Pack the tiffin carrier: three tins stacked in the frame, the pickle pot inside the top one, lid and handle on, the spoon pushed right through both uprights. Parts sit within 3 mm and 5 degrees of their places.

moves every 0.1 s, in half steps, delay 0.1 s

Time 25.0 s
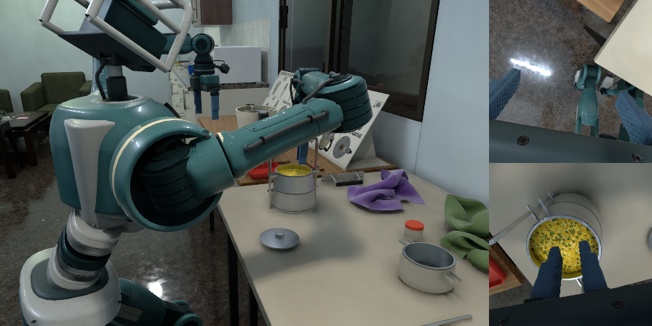C518 R539576486498600508500508400023e543524408 L469556541501600500554500416110e393504541

R547488406493546504500
R547492406492546503500
R547496406492548503500
R547498406493548504500e499496424
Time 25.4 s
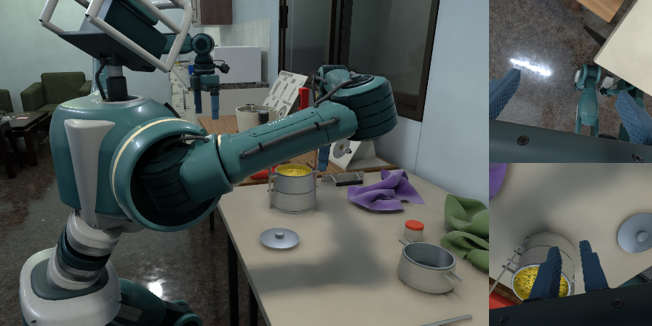C518 R549574466497600504464503407023e547523390 L469556541501600500554500416110e393504541

R547500406493546504500
R547504406492546506500
R549508408490546504500
R547512409492546503500
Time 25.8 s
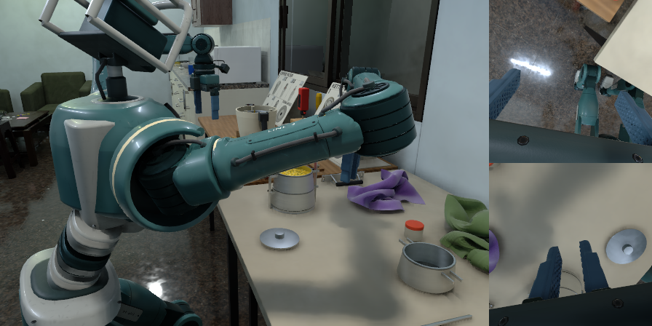C518 R560574445494600500433497426023e546524372 L469556541501600500554500416110e393504541

R546516408492548503500
R545520409493546504504e485512441
R545522415494544503500
R540520425493540501497
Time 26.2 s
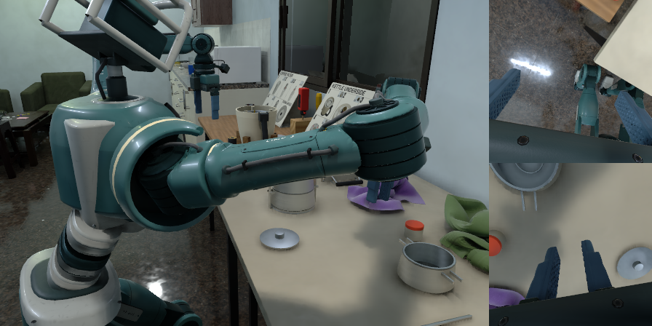C518 R571578425491600498411491455027e544527359 L469555541501600500554500416110e393503541

R528516443494530503500
R518510465496518501500
R508504483497508500500
hold
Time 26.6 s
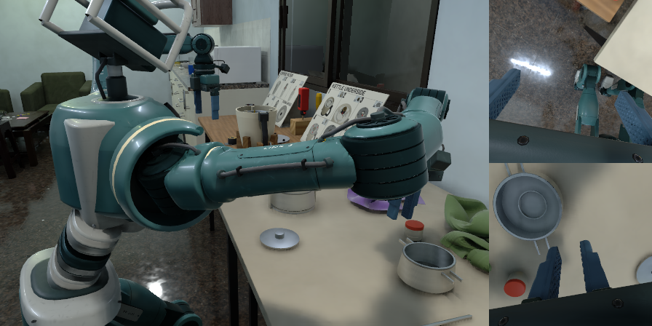C518 R576581414489599496404489474024e542530352 L469556541501600500554500416110e393503541

R500500500
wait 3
R503510491
R506520483
R508534469
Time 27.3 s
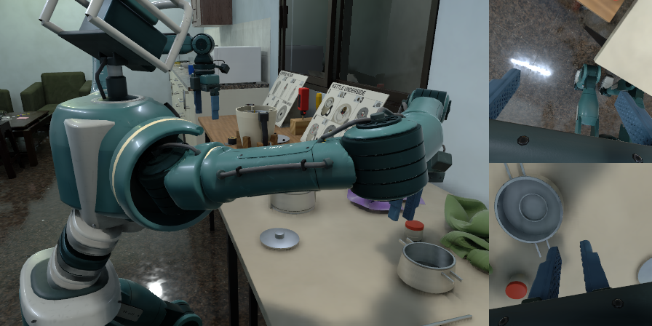C518 R577582413490599496404489474024e541531351 L469556541501600500554500416110e393503541

R510544462
R508546463
R505540475
R501536484
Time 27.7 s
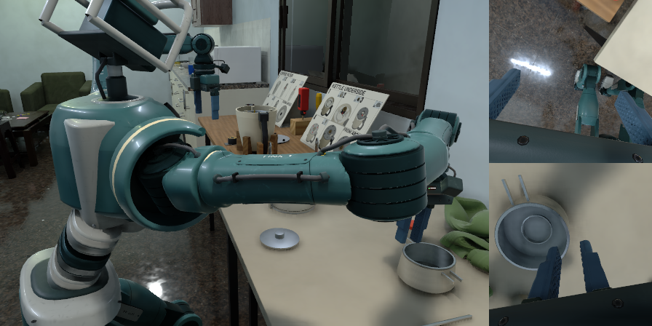C518 R579590406489599496404489474024e540535346 L469556541501600500554500416110e393503541

R499532493501502499500
R497528497
R497524500500500500500
R499514499
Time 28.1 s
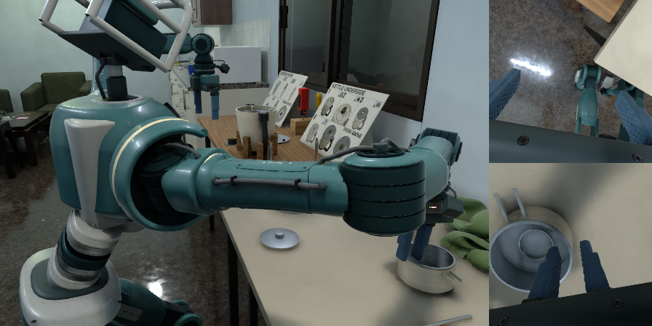C518 R579597403490599497404489474024e539538344 L469556541501600500554500416110e393503541

hold
hold
R500500500500500500477
hold
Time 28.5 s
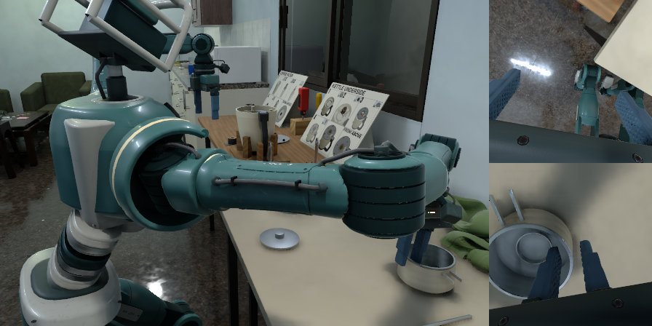C518 R579599403490599496404489474024e539538344 L469556541501600500554500416110e393503541

hold
hold
hold
hold
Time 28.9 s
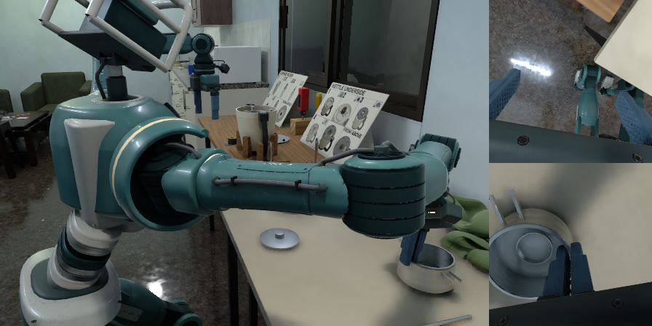C518 R578599403490599496404489474004e539538344 L469556541501600500554500416110e393503541

R500498500
R500488500
R499474501e497486500
R499454501
R501438501
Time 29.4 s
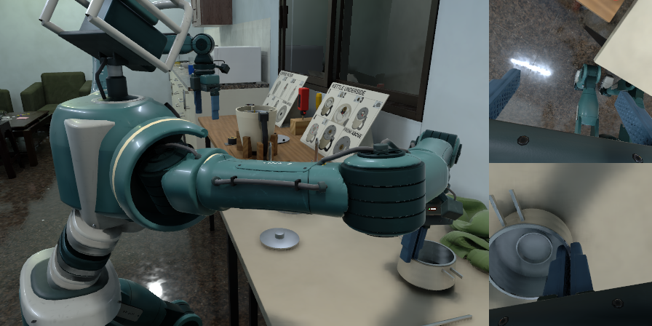C518 R578597403490599497404489474003e539537344 L469556541501600500554500416110e393504541

R500434500
R500438500
R500454500
R500470500
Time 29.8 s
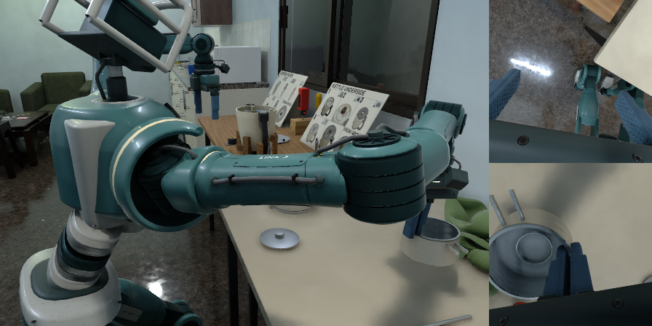C518 R578583403490599497404489474003e538533344 L469555541501600500554500416110e393504541

R500486500
hold
hold
R496494516500508500500
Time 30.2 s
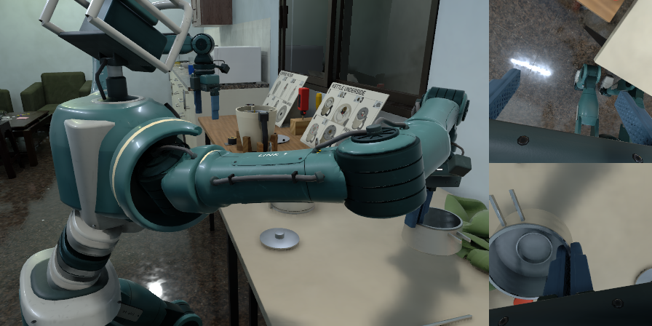C518 R578579403490599496404489474003e538532345 L469556541501600500554500416110e393504541

R490486533500518500500
R485476555500530500500e510476530
R479468575501542499500
R475462588501550499500
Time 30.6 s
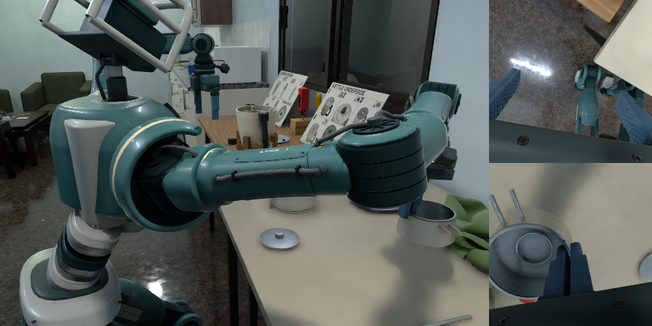C518 R576576410489599498401489487003e540529349 L469555541501600500554500416110e393503541

R472460594501552499500
R472460594500552500500
R474462592500552500500e508464564
R474460595503554500500e503460568
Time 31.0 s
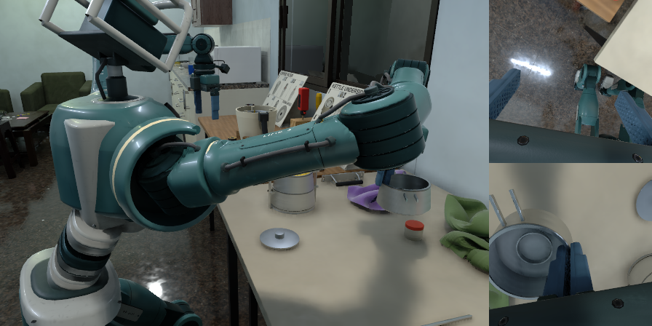C518 R570568430490599502404490526003e543523361 L469556541501600500554500416110e393503541

R472460594503554500500e499462566
R474460592501552499500
R474460592500552500500
R475460594500552500500
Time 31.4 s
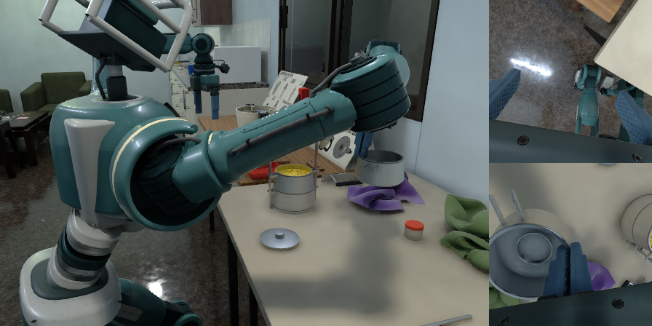C518 R564559451492599507422490561003e543514376 L469555541501600500554500416110e393503541

R474460592501552499500
R475462588501550499500
R479466578503546500500
R485476558501534499500
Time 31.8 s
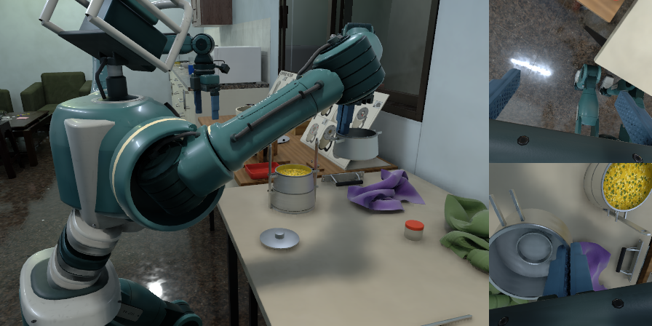C518 R558551471496599510451489587003e539508394 L469556541501600500554500416110e393503541

R490484535500520500500
R494492517500510500500
hold
hold
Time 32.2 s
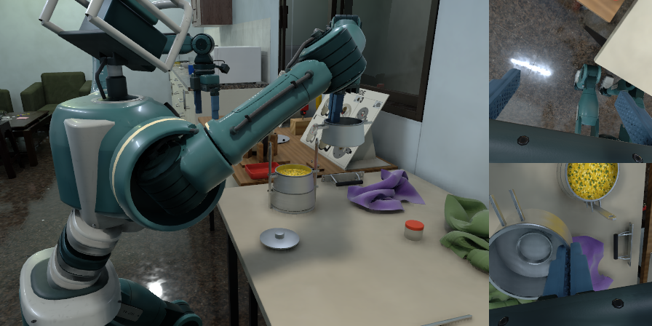C518 R555547480498599511468489594003e536506402 L469556541501600500554500416110e393503541

hold
hold
R489500509
R475500523e487492518
R455500540e482490533
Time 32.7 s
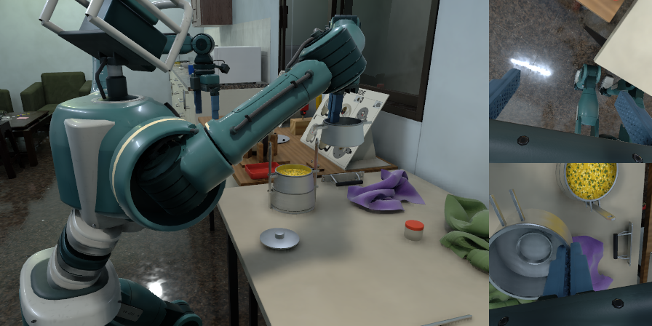C518 R554547481498599512468488594003e536506403 L469556541501600500554500416110e393503541

R441500554e478492543
R431502561e474494553
R427504566500502500500e469496557
R431510561e469500554
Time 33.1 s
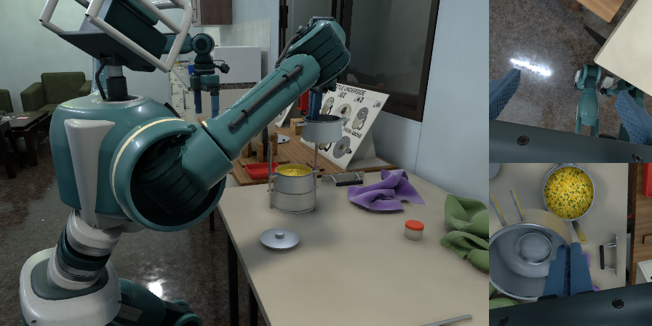C518 R542547492498599511468489594003e531504412 L469556541501600500554500416110e393503541

R441520551e476506547
R463538534e492512528
R483554517e506514511
R496560504e513516501
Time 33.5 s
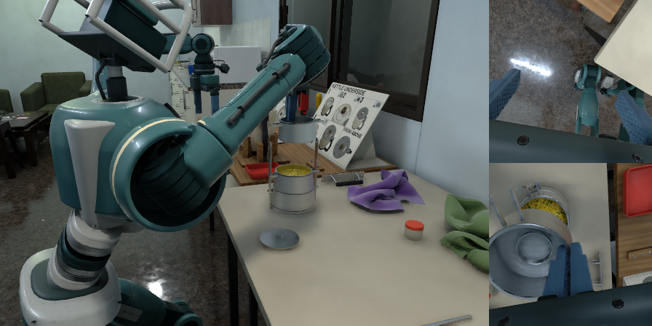C518 R530551502498599511468489594003e526505421 L469556541501600500554500416110e393504541

R500562500
R500560500
R500558500499500501500
R500544500
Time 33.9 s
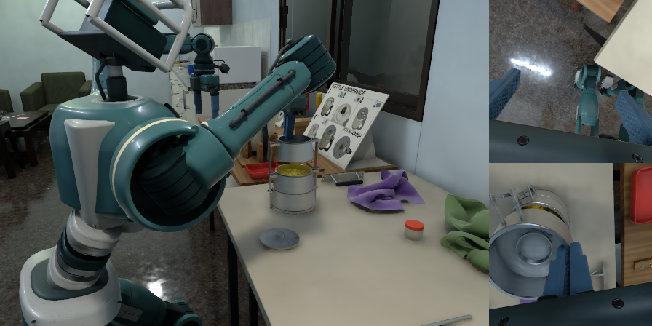C518 R529566504498599512468488594003e529509421 L469556541501600500554500416110e393504541

R501530499
R501520499
R500516500
R499510499
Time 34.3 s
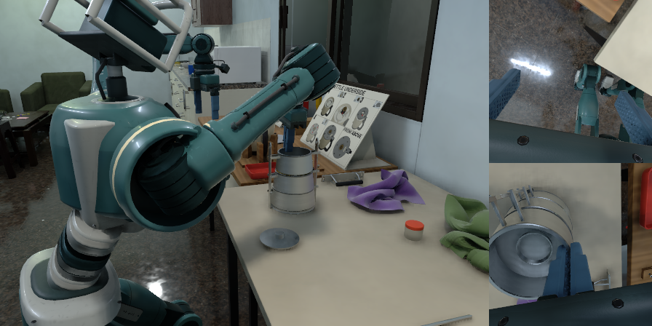C518 R529574504497599511469489594003e531512422 L469556541501600500554500416110e393504541

R499504499
hold
hold
R500502500500500500515
hold
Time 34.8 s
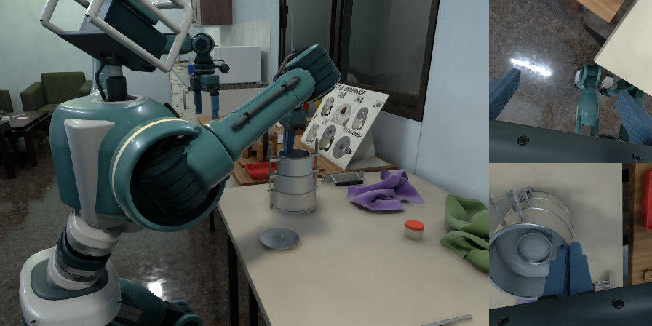C518 R529575504497599511469488594003e531513422 L469556541501600500554500416110e393504541

hold
hold
hold
hold
R501482499
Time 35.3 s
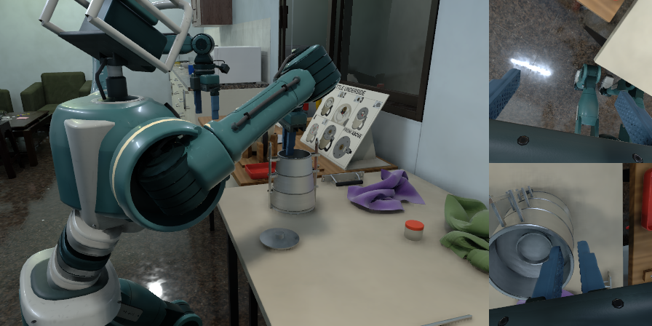C518 R529575504497599511469488594018e531513422 L469556541501600500554500416110e393504541

R507466493500500500504
R525456477
R548452463499500499506
R566452450496502499500
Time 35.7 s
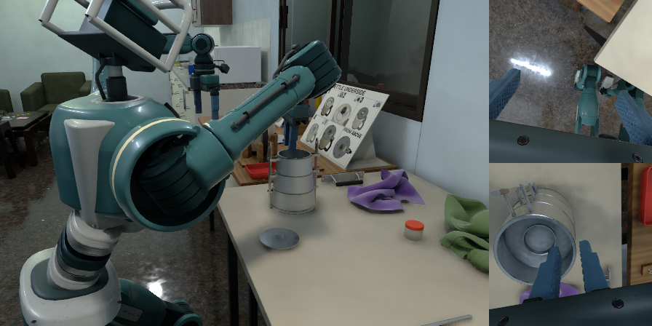C518 R531569501497599511469489594022e531511419 L469556541501600500554500416110e393504541

R576456443496502499506
R582464440497502500500
R584472440497502500506
R586480439496502499500
